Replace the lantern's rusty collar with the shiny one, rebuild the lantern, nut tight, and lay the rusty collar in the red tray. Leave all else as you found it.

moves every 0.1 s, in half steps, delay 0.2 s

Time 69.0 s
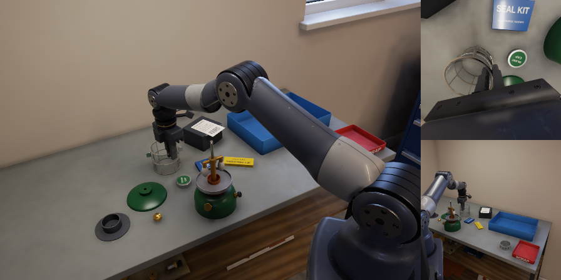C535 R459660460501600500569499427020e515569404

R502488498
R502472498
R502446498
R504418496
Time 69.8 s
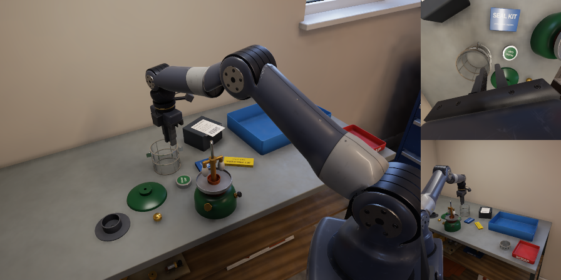C535 R462639457500600500567500426021e519555399

R553430439500512500516
R556438435500512500500
R558442431500514500500
R560446428498516498500
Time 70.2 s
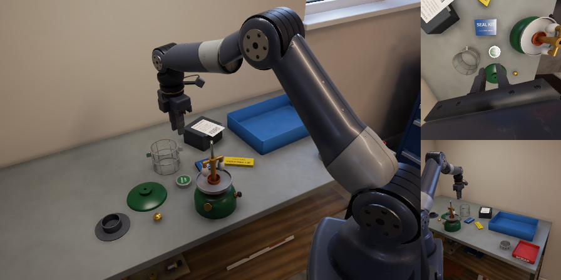C535 R472623445500600500560500420034e530535388

R562450428498516498500
R562454428500516500500
R560462428500514500500
R554480437498514498500
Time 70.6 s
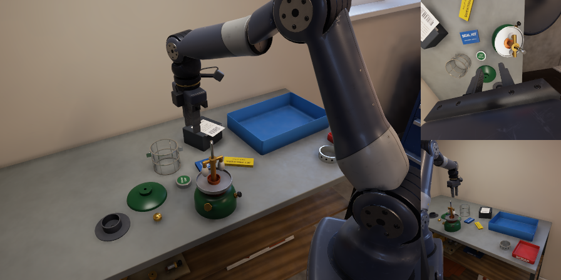C535 R485612429500600500550500413037e543521374

R541500453498510498500
R523518473500506500500
R510522490
hold
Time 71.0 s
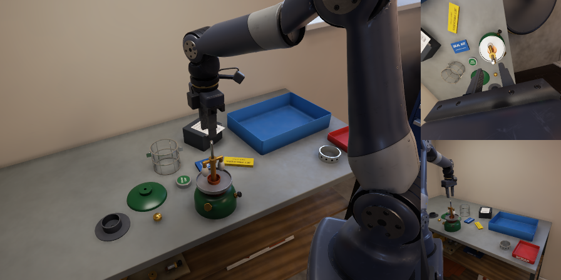C535 R494611419500600500543500410037e551516366

hold
hold
hold
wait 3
R502516500
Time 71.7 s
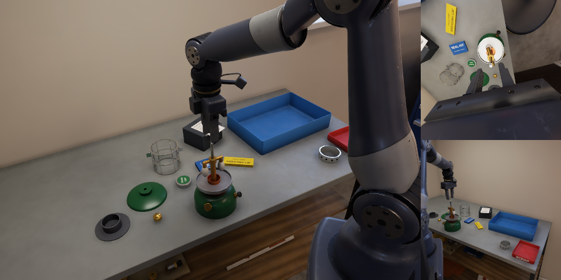C535 R495613419500600500543500410037e551516367

R502536502
R502556502
R502568500
R500570500
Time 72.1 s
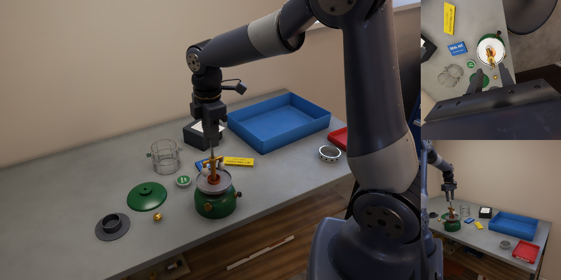C535 R495622419500600500543500410037e548517369

R500560500
R502540500
R502520500500500500500
R502508500
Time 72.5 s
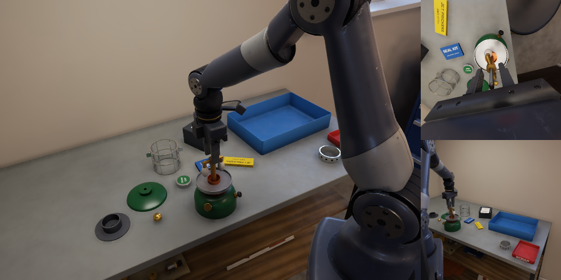C535 R495633419500600500543500410037e543521373

R500502500
hold
R500498500500500500480
hold
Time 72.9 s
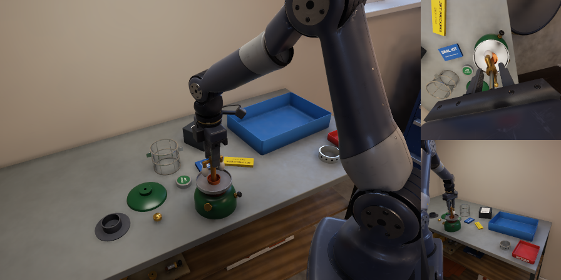C535 R495634419501600500543500410037e543521374

hold
hold
hold
hold
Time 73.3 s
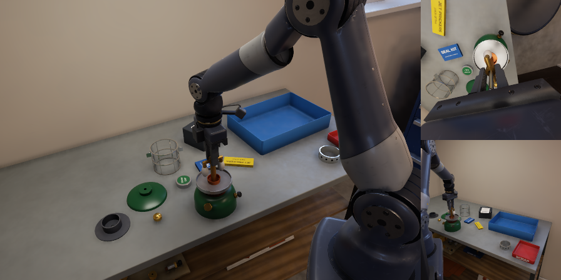C535 R495634419501600500543499410022e543521374

R500482500
R502464500
R502444500
R502434500
R502430500
